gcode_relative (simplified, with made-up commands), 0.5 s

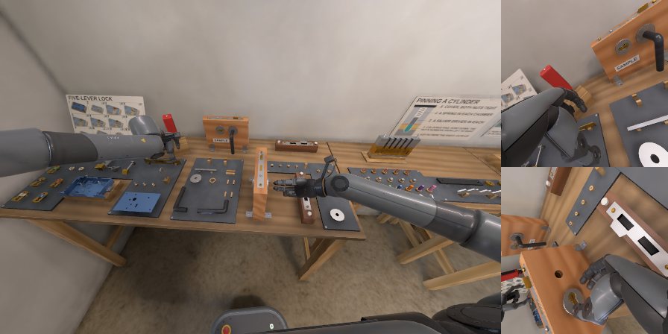R 519 -141 119, 12 99 2, 46 -4 -89, 38, tips 17 19 124, 26 74 124, 6 74 124, -13 40 66. L 723 287 126, 1 -3 -100, -99 -13 -1, 43, tips 17 -5 122, 27 -84 119, 6 -44 75, -13 -40 67. Base. Camera 131 -6 611, 70 -5 -71, -7 -100 0

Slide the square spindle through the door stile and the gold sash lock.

T1 G91 G1 X0.0 Y0.0 Z0.0 A0.0 B0.0 C0.0 S38.7
T2 G91 G1 X-6.1 Y-86.4 Z-58.3 A-2.5 B-1.1 C0.6 S13.3
T2 M100 (thumb) 0.3 -17.0 -8.9
T2 M100 (index) -1.3 17.2 -3.7
